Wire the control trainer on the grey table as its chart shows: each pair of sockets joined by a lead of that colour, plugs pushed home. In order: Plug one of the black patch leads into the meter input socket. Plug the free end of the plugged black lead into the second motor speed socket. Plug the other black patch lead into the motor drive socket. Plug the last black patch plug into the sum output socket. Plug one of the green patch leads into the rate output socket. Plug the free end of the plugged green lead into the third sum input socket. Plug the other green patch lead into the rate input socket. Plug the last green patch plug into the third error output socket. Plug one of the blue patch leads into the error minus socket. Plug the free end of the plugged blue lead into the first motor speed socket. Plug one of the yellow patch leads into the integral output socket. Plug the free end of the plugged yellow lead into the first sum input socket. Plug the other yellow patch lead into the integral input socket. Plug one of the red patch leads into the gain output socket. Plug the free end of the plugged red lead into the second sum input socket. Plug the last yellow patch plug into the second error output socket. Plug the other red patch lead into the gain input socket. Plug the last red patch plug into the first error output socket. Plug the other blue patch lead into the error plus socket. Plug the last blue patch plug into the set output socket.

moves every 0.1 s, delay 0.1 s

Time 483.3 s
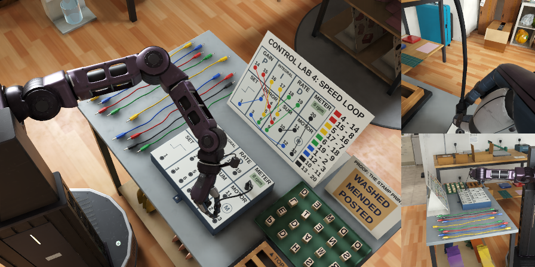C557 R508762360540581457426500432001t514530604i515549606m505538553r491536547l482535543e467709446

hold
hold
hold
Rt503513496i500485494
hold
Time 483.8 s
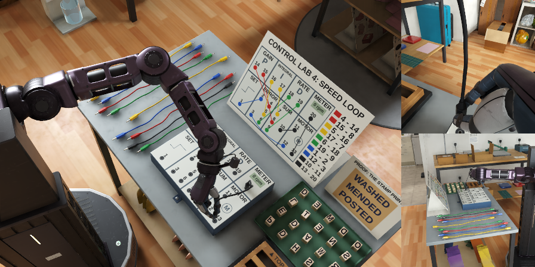C557 R508762360540581457426500432001t514530604i515549606m505538553r491536547l482535543e467709446

R498498501
Ri503486495
hold
hold
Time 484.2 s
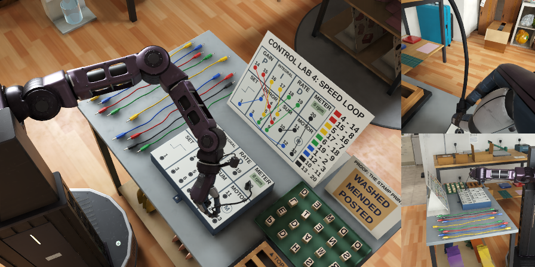C557 R508762360540581457426500432002t516530604i514549606m505538553r491536547l482535543e467709446

hold
hold
hold
hold
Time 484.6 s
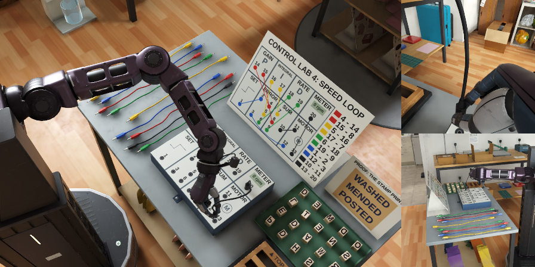C557 R508762360540581457426500432002t516530604i515549606m505538553r491536547l482535543e467709446

hold
R499501501t500513496i501485494
R499502501499500501500
R499503501
R499504500499500501500
R499504500499500501500
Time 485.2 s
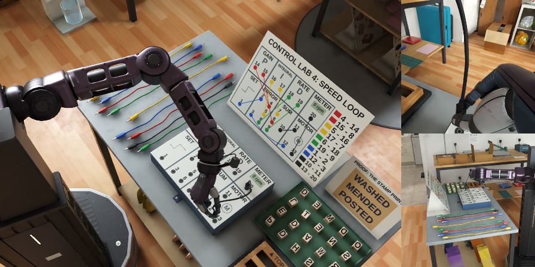C557 R508763360539581456426499432002t515529605i514549606m505538553r491536547l482535543e467709446

R498505501498500502500
R498505501
R499505501498500501500
R499504500
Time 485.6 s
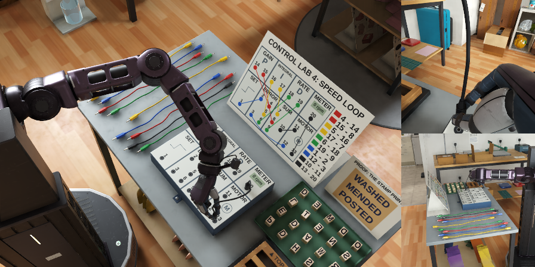C557 R508765360537581455427496432002t515529605i514549606m505538553r491536547l482535543e467710446

R499504500499500501500
R498504501
R498505501
R499504501t499513495
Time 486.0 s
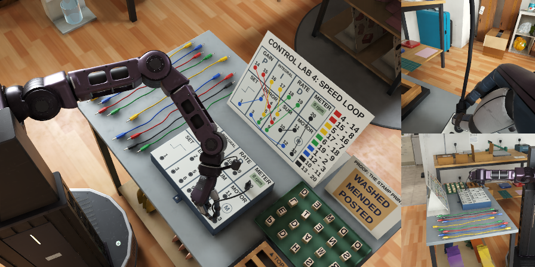C557 R508767360536581453427493432002t515529605i514549606m505538553r491536547l482535543e467712445

R499503500
R499502500
hold
R499501501
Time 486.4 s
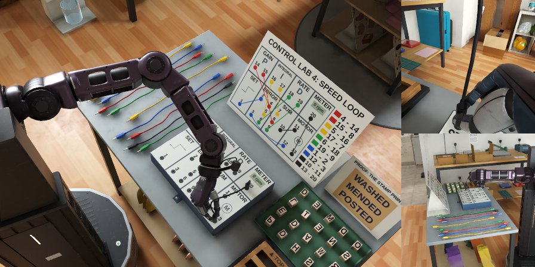C557 R508768360536581453427493432002t514529604i514549606m505538553r491536547l482535543e467712445

hold
R499499500
R499499500
hold
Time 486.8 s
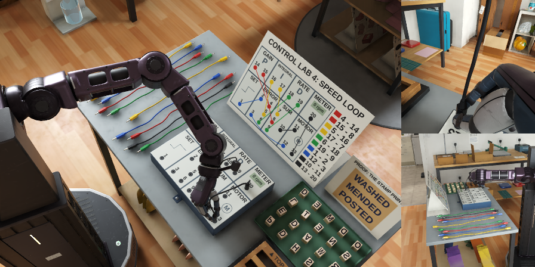C557 R508768360536581453427493432002t514529604i514549606m505538553r491536547l482535543e467712445

hold
hold
hold
hold
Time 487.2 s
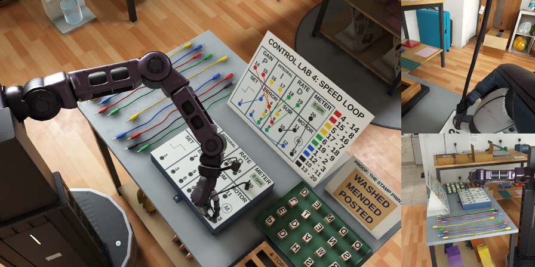C557 R508768360536581453427493432002t514529604i514549606m505538553r491536547l482535543e467712445

R499500500502501502500t502523490i504476488m500499501l500500501
R500500500504501504500t504534481i507466477
R500501500505501505500t505538477i508463473
R501502500506500505500
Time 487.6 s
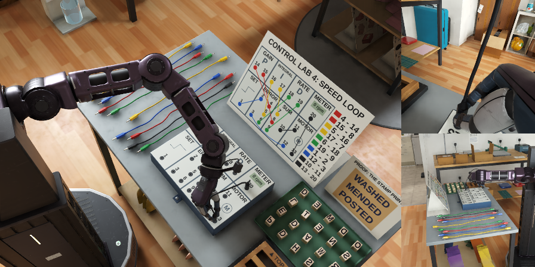C557 R508768360532584456426493433000t514530604i513548605m505537554r491536547l481535543e467714444

R501505501505500504500m500501499l500500499
R501508503
R502510503
R502511504t504535478i509461472
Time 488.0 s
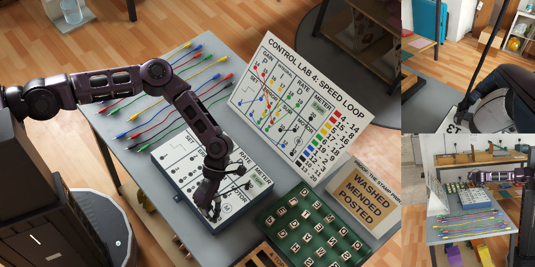C557 R509770360529587460426493433000t515532604i514550606m505538553r491536547l481535543e468717442

R501512504t503533480
R501512503
R501511502t501529482
hold
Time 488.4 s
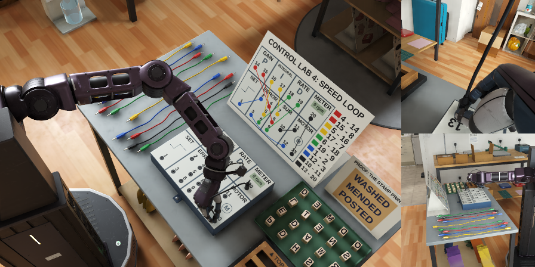C557 R509772361529587459426493433000t516535602i513553606m505538553r491536547l481535543e468718441

hold
R499505501t500525486i508461477
R498503500t500511496i503482494
R497501499t500499500i500501500
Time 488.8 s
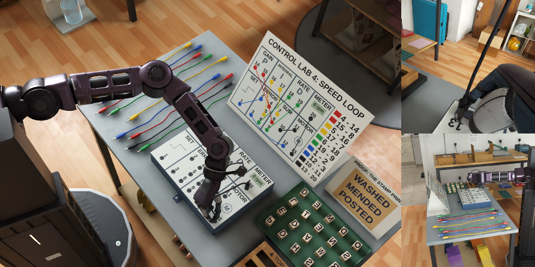C557 R509772361529587459426493433000t516535603i513553606m505538553r491536547l481535543e468718441

R496499498t500498500i499503500
Rt499497500i499505500
Rt498491500i499506499m500498503r500500501l501499503
R498498500500500500500t497490500i500502499m500499503r500499505
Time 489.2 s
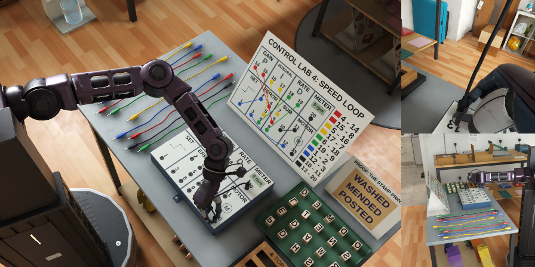C557 R509772360529587460426493433005t516530604i513557606m505538553r491536547l481535543e468717442

Rt497491501m500499506l501499505
R499499500t498496501i500499500m500499506r500499502l500500503
R497495502501500499500m500500505r500500502
R495486505502499498500t500501500l500500501
